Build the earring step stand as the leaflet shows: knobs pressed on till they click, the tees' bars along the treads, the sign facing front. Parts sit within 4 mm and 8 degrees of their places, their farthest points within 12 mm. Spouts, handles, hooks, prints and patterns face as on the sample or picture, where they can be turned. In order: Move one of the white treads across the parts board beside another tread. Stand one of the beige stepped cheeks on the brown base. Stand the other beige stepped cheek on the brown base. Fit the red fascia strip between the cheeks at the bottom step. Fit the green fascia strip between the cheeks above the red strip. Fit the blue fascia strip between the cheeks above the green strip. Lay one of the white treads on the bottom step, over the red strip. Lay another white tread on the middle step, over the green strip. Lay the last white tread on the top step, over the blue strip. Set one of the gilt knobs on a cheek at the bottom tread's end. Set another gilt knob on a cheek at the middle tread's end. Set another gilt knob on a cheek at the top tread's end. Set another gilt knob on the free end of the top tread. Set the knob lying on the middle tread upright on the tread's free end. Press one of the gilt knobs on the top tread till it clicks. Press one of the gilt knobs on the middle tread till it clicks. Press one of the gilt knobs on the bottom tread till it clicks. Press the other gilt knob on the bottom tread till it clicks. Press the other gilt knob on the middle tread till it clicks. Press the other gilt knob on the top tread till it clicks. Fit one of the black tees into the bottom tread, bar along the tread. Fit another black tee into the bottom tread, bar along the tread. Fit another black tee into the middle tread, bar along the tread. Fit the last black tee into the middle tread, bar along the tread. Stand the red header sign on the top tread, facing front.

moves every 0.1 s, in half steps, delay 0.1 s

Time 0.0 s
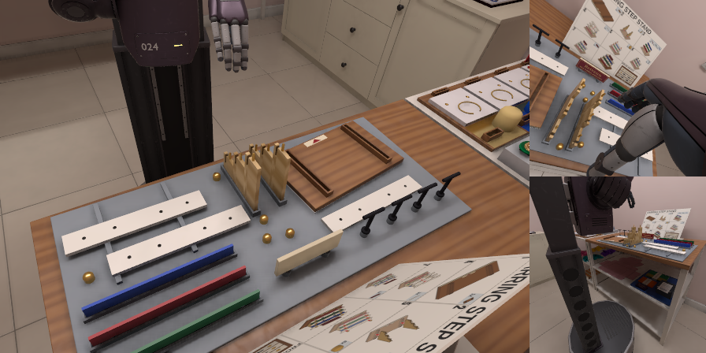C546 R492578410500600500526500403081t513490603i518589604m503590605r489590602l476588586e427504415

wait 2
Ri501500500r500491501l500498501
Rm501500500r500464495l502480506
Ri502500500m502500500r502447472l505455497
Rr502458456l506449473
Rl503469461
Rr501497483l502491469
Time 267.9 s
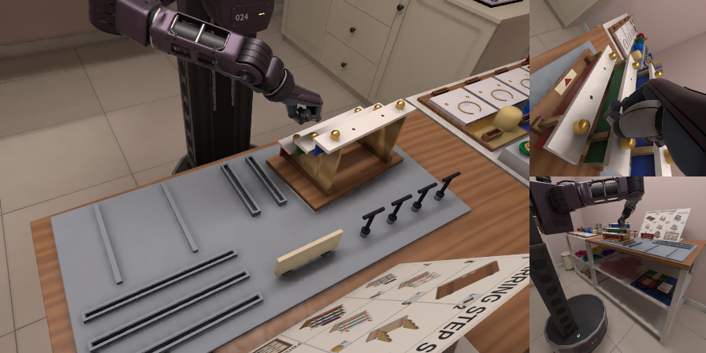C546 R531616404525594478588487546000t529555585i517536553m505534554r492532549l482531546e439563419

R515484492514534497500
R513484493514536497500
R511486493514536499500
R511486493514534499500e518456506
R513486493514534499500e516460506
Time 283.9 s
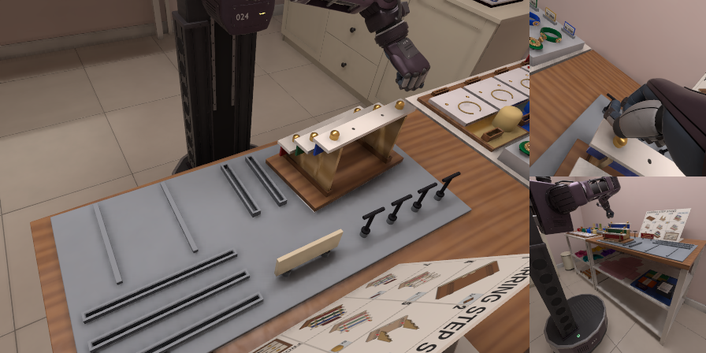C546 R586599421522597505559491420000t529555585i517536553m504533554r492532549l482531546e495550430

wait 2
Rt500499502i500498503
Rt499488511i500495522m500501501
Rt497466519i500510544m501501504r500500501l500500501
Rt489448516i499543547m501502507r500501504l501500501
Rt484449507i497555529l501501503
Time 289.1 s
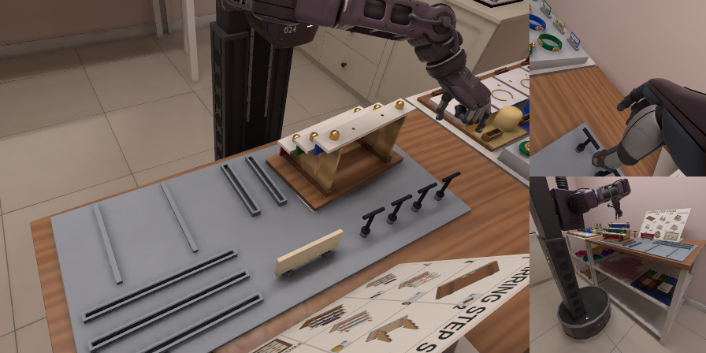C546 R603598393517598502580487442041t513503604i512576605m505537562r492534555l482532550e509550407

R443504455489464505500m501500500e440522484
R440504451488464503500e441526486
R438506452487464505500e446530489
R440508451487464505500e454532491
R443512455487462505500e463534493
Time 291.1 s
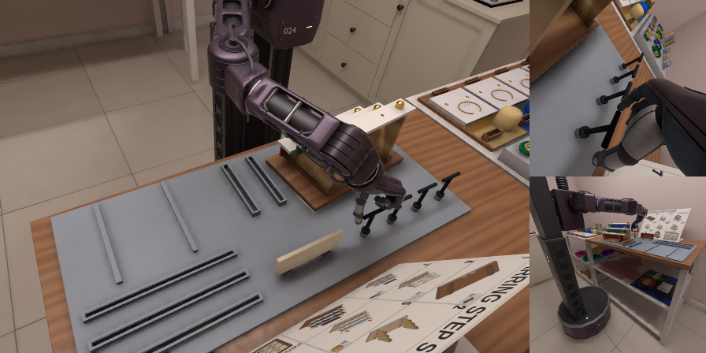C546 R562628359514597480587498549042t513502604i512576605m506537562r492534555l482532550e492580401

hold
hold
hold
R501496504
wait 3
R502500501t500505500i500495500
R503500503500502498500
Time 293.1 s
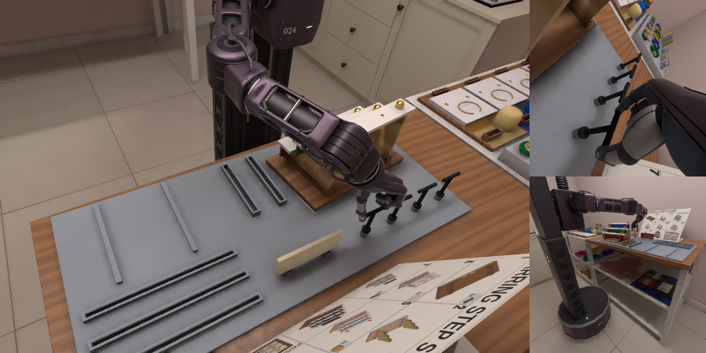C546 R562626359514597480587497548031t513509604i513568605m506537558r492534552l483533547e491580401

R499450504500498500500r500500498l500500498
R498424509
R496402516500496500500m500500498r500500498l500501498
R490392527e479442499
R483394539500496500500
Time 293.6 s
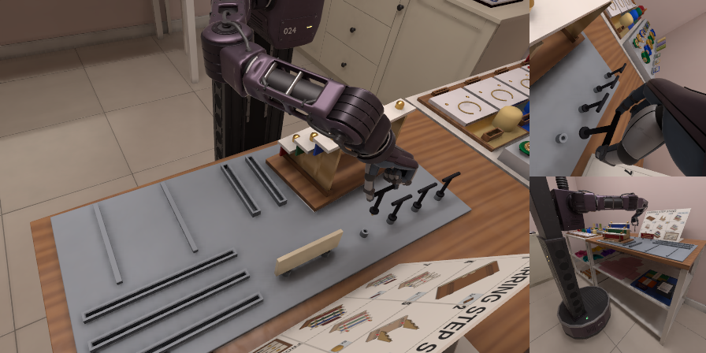C546 R562610361515597480587497550031t513509604i512568605m506537555r492534549l482533545e489572401

R477402555500496500500m500501499r499501499l500501499
R472414569500496500500
R467430583500496500500
R462446594500496502500e428474518
R458464603500496502500m500500499r500501499l500501500e427480521
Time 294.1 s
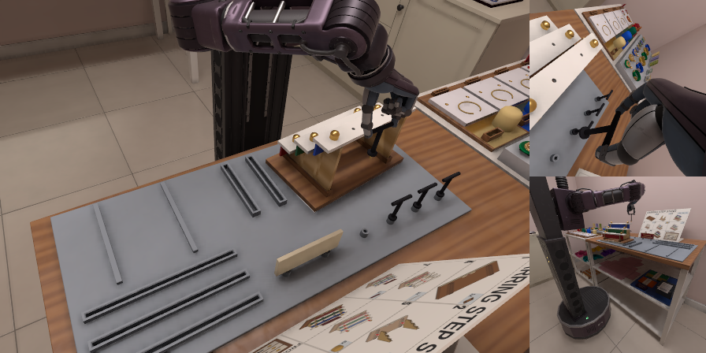C546 R555586375515597480585497553031t513509604i512568605m506538553r491535548l482534543e476561403

R457478606502496500500e427492523
R457496606502496500500e430502524
R457516606502494500500e434510525
R462542596e440522523
R469568582502494501500e450526521
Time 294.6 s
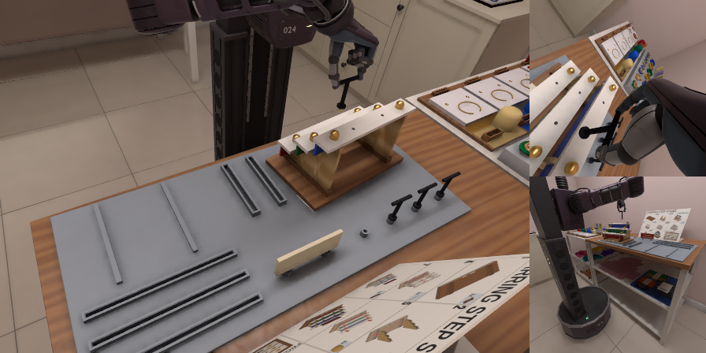C546 R544582402516597480583498556031t513509604i512568605m506538552r491535547l482535543e457559409

R479586557502494501500
R488594536
R494578518502498500500
R498554509
R501528504500498500500
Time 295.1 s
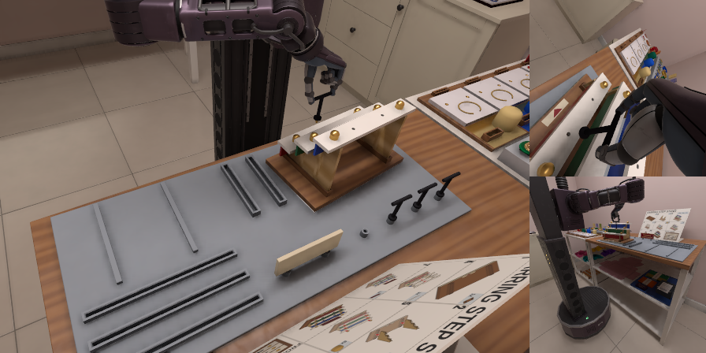C546 R538603416516597481581498558031t513509604i512568605m506538552r491535547l482535543e449567413

hold
hold
hold
R502504501t501521497i502479497r500501500
R502510501t501523496i502478496
R502514501
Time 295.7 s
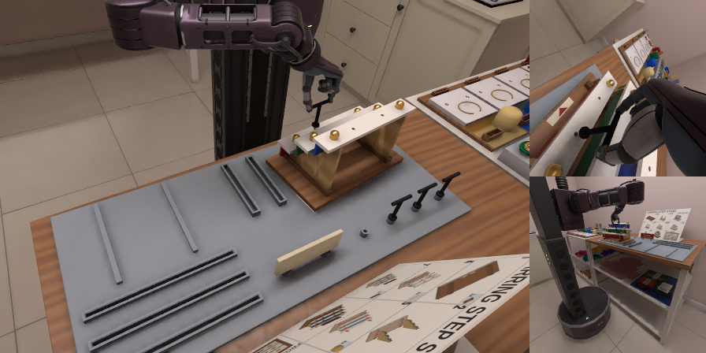C546 R538607416517597481581497559031t513509604i512568605m506538552r491536547l482535543e448568413

R500514502
R500514502
R500514500500502502500
R502510500
R502506501
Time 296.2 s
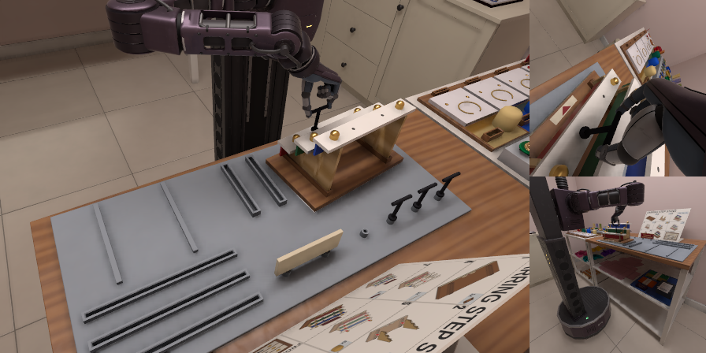C546 R538610416516597482581498559031t512509604i511568605m506538552r492536547l482535543e448570413

hold
hold
Rt501517498i503483498
Rt500506500i501494500
Rt500499500i500501500
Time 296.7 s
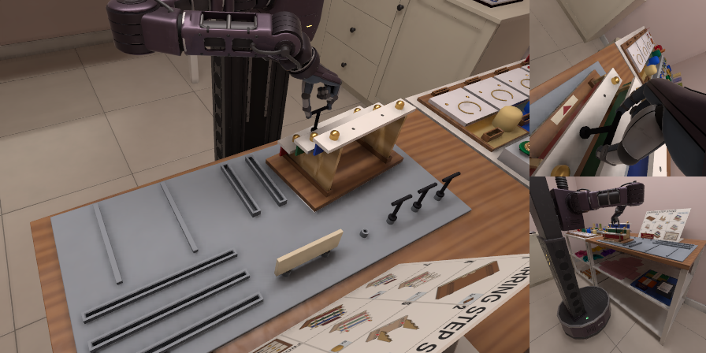C546 R538611416516597481581498558031t512509604i512568605m506538552r492536547l482535543e449570412

Rt500497500i499503500
Rt500495500i499505500
Rt501492500i500508500m500499504r500498502l500498502
Rt501495500i501505500m500499505r500499502l500499502
Rt501498500m500500505r500498505l500498504
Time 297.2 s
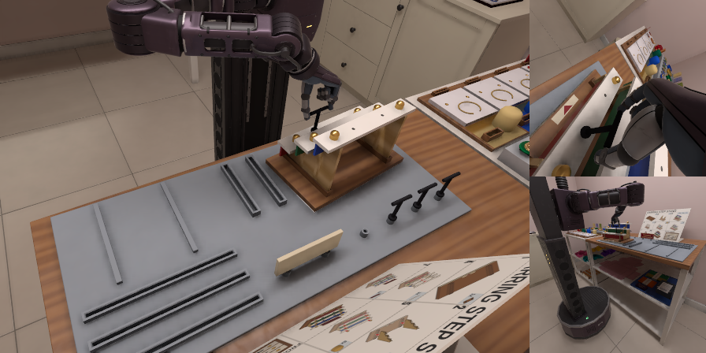C546 R538611416516597482581498558040t512503604i511575606m506537553r492536548l482535543e449570412

Rm500500505r500500504
Rt500501500m500500505r500500503l500500502
Rr500500502l501500501
Rl501500501
R500500502r500500502l500500501
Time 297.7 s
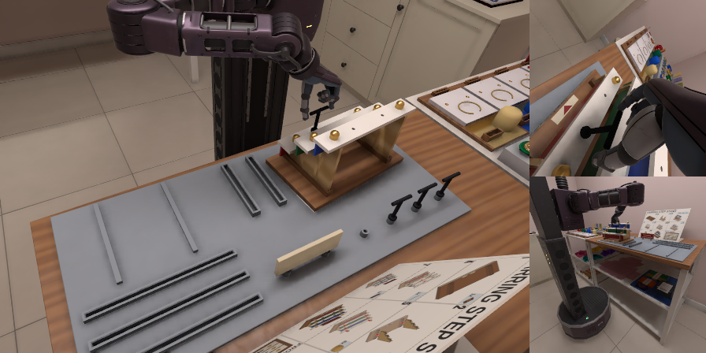C546 R538611416516597482581498558042t513502604i512577606m506537562r492534553l482533548e449570412

R497504503503498503500l500500501
R493508504508496508500l500500501
R491512504511494512500
R489514505511494512500r500499501l500500501
R489512505511494510500
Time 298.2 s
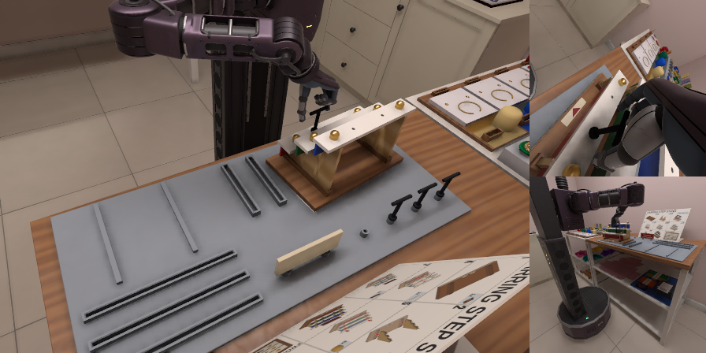C546 R536613416510599488579499561042t513502604i512577606m506537562r492534555l482533549e449570412

R491510504508496508500
R497514503506498507500
R501518504l501500500
R500522502
R500526502
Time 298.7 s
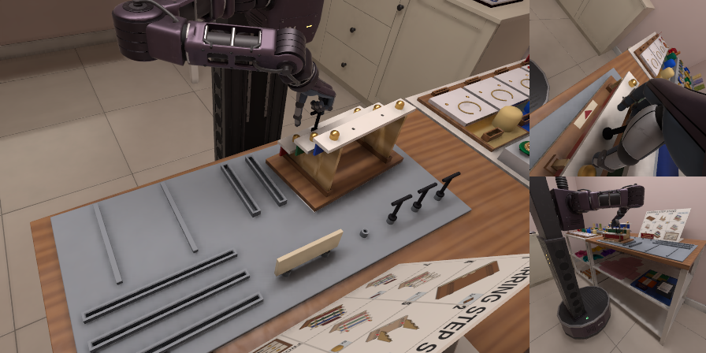C546 R535617417506600494578500563042t513502604i512577606m506537562r492533556l482533550e451572411

R500526500m499500501
R500526500r500501500
hold
hold
hold
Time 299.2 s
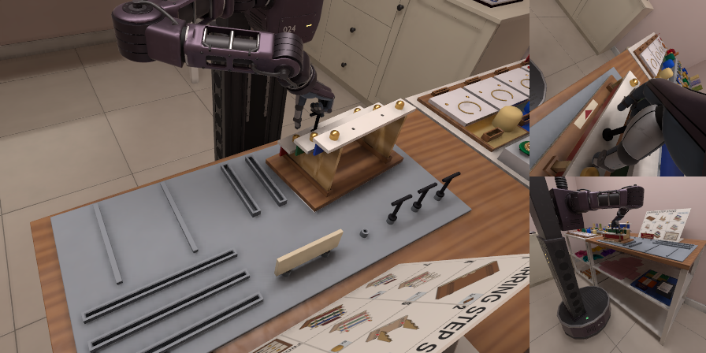C546 R535619417508599493578498563042t513502604i512577606m505536561r492534554l482533550e450573411

R498502499m500500502r499500502e503492497
R498480499m500500503e502484500
R501460498r499499501e502480500
R504446499498502500500m501500500
R511432495498504499500
R519418485498504499500m500500499
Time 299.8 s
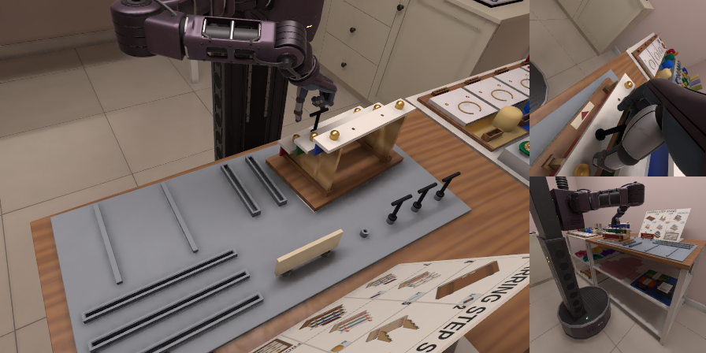C546 R535612417506600493578500562042t513502604i512577606m505536564r491534556l482533550e450569411

R536424464498506499500
R552440444498508499500
R565470430497508497500e562478476
R572498424497508497500
R572520424497506497500
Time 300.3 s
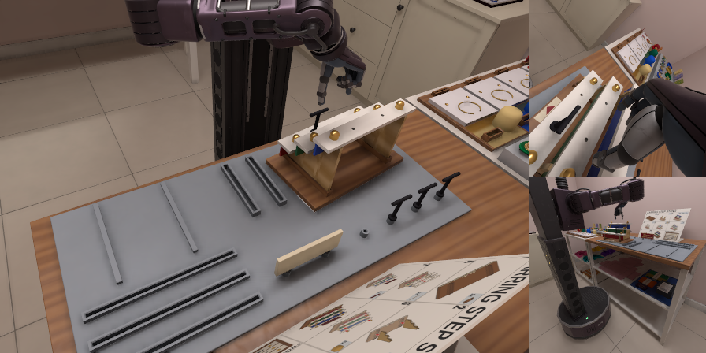C546 R545595405507599491582499558042t513502604i512577606m505536563r491534556l482533550e461563407

R570532427495506497500
R568540427495506497500
R567546429496506499500
R565550432496506499500e577522493
R563554432495506497500e581524496
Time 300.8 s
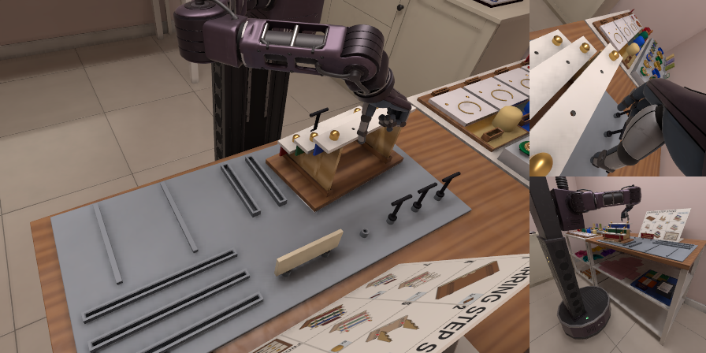C546 R563603385508599489585499553042t513502604i512577606m505536563r491534556l482533550e481567402

R560560435495506497500e583532502
R553568441497506497500e584540508
R539570459e565540512
R521564478496502499500
R508552492496502499500
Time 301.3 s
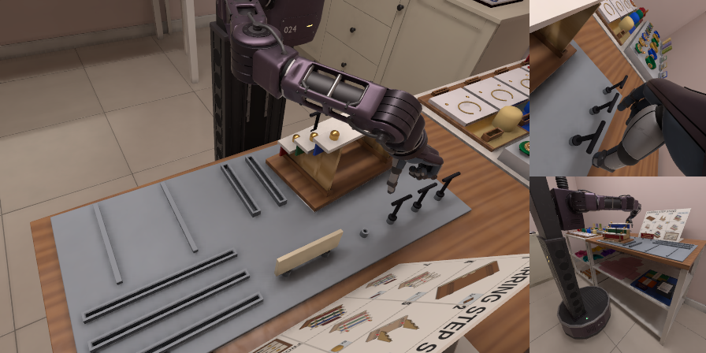C546 R578619369510599488587497550042t513502604i512577606m505536563r491534556l482533550e503575402

R501540498
R500522502
hold
hold
R500500502
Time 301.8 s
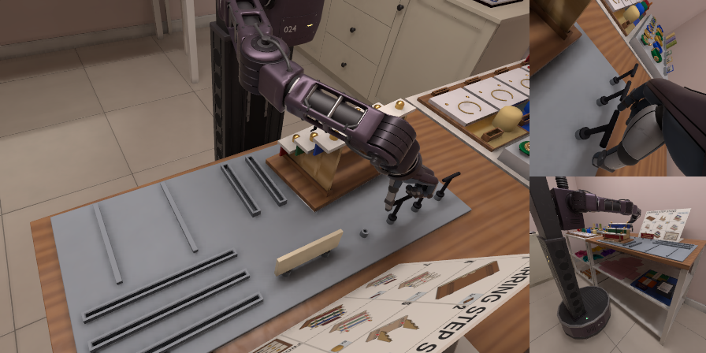C546 R579628368510598486587498549042t513502604i512577606m505536563r491534556l482533550e505580403

hold
hold
R500498506t500505500i500496500
hold
R499498504i500496500
Rt500504500i500496500
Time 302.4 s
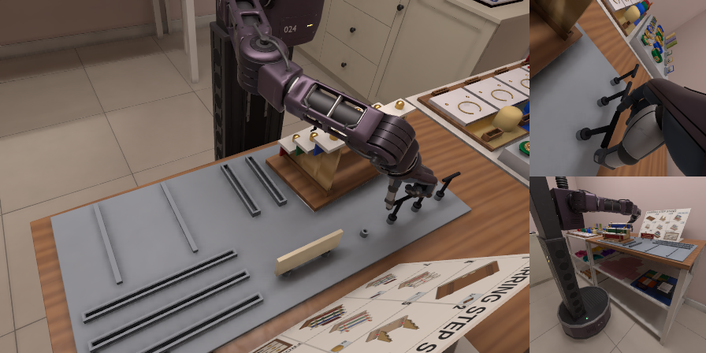C546 R579628368510598486587498549036t513506604i512573606m505536563r491534556l482533550e505580403

Rt500504500i500496500
Ri500496500
Rt500501500i500499500
Rt500507500i501493500m500500498r500500498l500500499
Rt501513499i502487499m500500497l500500498
Rt501515498i502485498r501500497
R501496504t501516498i501484498m500500497l501500498
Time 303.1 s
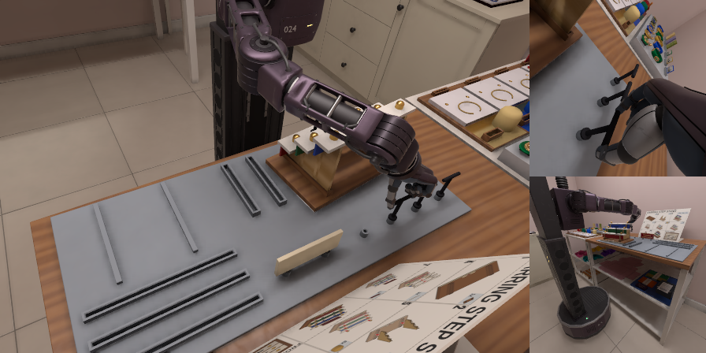C546 R579628368510598486587498549031t513509605i513569606m505536561r491534554l482533548e505580403

R501490504t501516498r500500498l501501498
R500484502m501500497r500500498
R500478502r500500498l500500498
R500468502m500500497r500500498l500500498
R499454504
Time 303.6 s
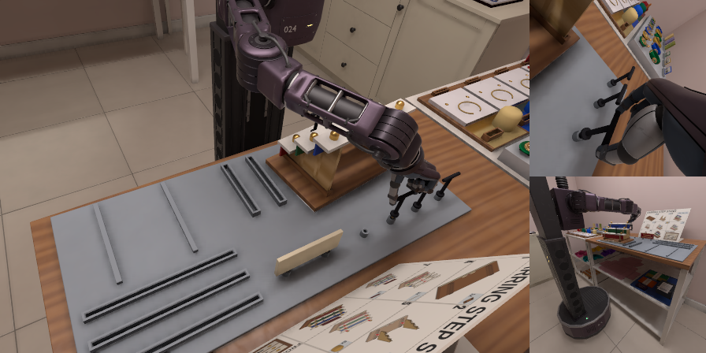C546 R579624368510598486587498549031t513510604i512569605m506536557r492533551l482534546e505578403

R498432509500498500500m500500498r500500498l500500498
R497412513
R493402522500496500500m500501498r500501498l500501499e483444498
R490400533e477440498
R484404550500496502500e463444501
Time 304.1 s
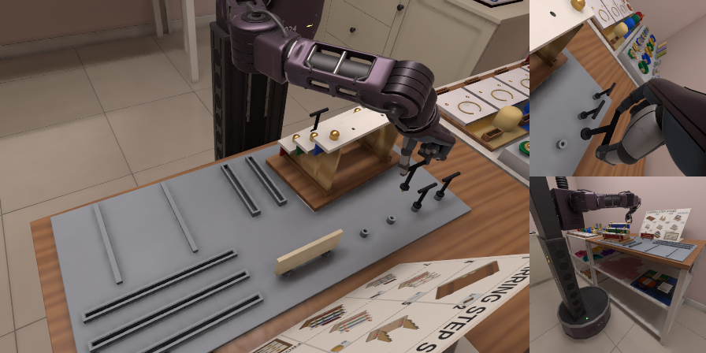C546 R578604372511598486586498551031t513510604i512569605m505537554r492534548l482534543e502569402

R480414561
R475428572500496500500
R472438584r499501499
R468456593502496500500
R467470597502496500500e444480506
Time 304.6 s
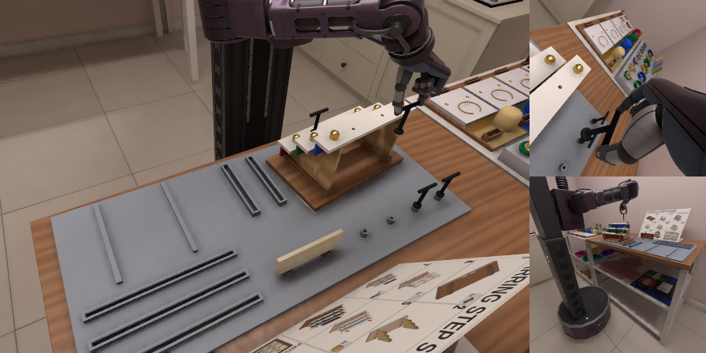C546 R571584389511598486585498553031t513510604i512569605m505537553r492535548l482535543e489557403

R465482600502496500500e449478509
R466494601
R466510601502496501500
R467526597
R472550585502496500500
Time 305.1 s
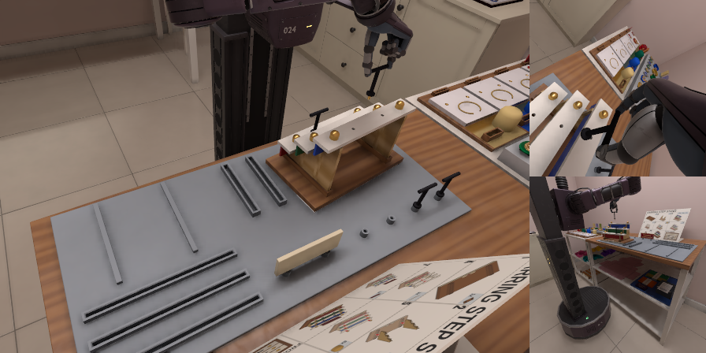C546 R561583415511598486583498556031t513510604i512569605m505537553r491535547l482535543e475553405

R476570570502494500500e473522501
R485582547e485528498
R491586529500496500500e493534496
R498570515e497534495
R500548506e501522498
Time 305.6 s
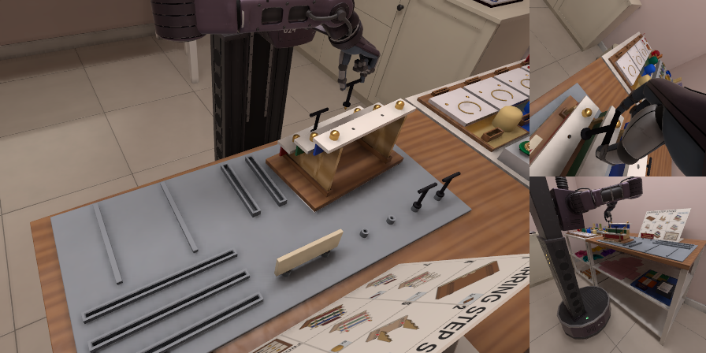C546 R557602429512598487581498559031t513510604i512569605m505537553r491535547l482535543e470559405

R501524504
hold
hold
hold
R502506500t502521497i502480497r500501500
R502512500t502522496i502479496
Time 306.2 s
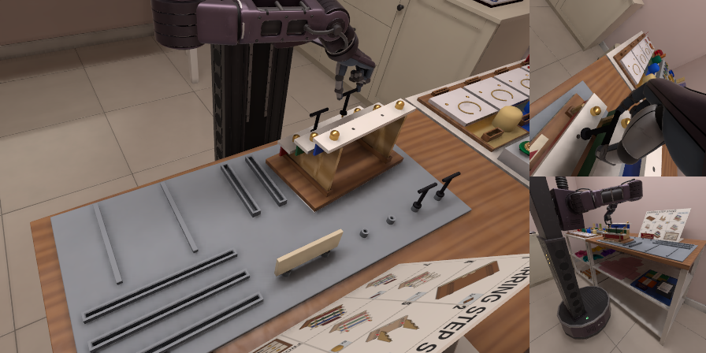C546 R557606429512598487581498559031t513510604i512569605m505537553r491535547l482535543e470562404

R502514500
R500512502t502522496
R500514502
R500514502
R500510502500500502500
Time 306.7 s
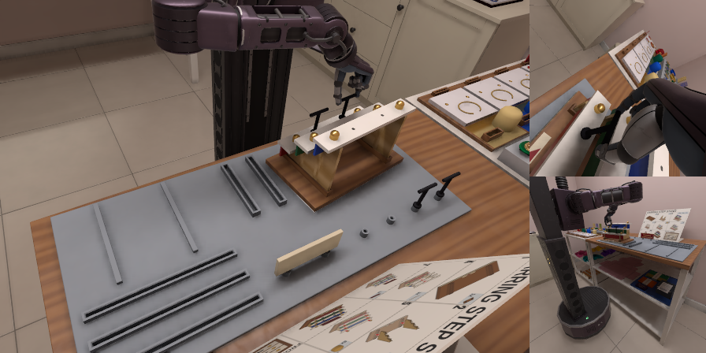C546 R557610429512598487581498559030t513510604i512569605m505537553r491536547l482535543e470564404

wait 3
Rt500511499i501489499
Rt500499500i500499500
Rt500498500i500502500
Rt500496500i500504500
Rt500492500i500508500m500499502r500500501l500500501
Rt500493500i500506500m500500505r500499504l500499503
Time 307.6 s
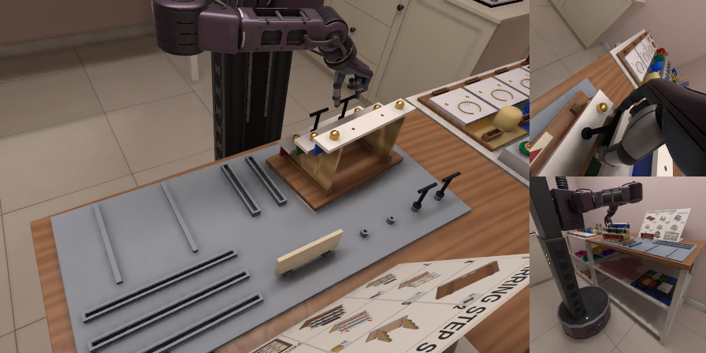C546 R557611429511599487581498559035t513507604i512571605m505537553r491536547l482535543e470564404

Rt500497500m500499506r500499503
Ri501500500m500500505r500498503l501498503
Rm500500504r500499503l501499503
Rm500500503r500499503l501499502
hold
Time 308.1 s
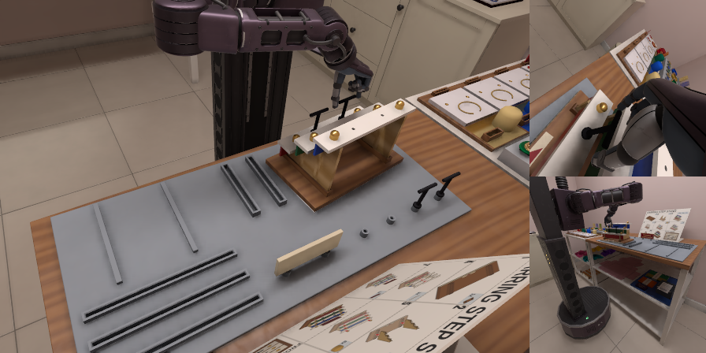C546 R557611429511599488581498559043t513502604i513577605m505536560r491534552l482533547e470564404

Rm500500501r500500502l500500501
R497504503502498501500l500500501
R491514506505494505500l500500501
R485520508506492509500
R484518508506492509500
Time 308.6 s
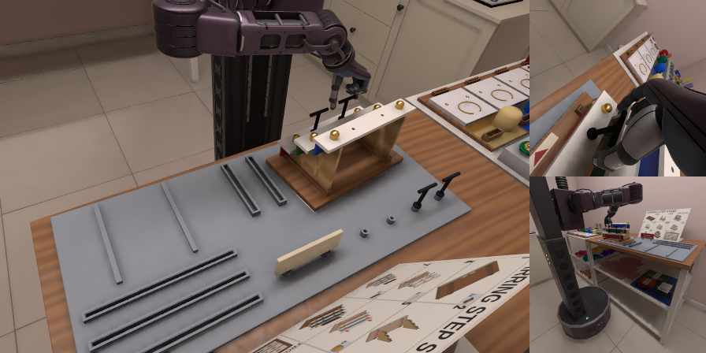C546 R555613429509599490579499561042t513502604i513577605m505536562r492534555l482532549e470565404

R487518507506494507500
R495518505
R500520502
R502524501
R500524502
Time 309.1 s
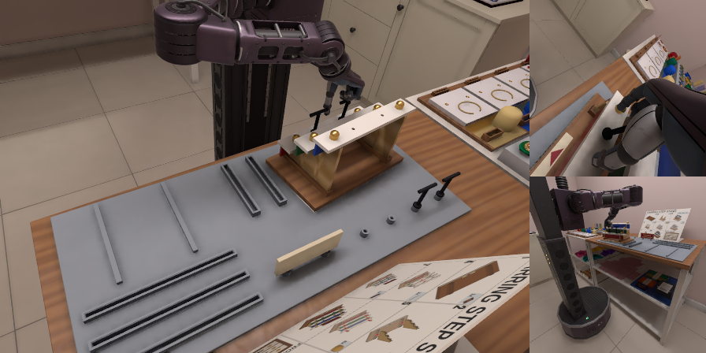C546 R553618430506600494577499563042t513502604i513577605m505536562r492534555l482532550e470568404

R499524502
R498526500m500500501r500500501
R500526498
hold
Rm500500502
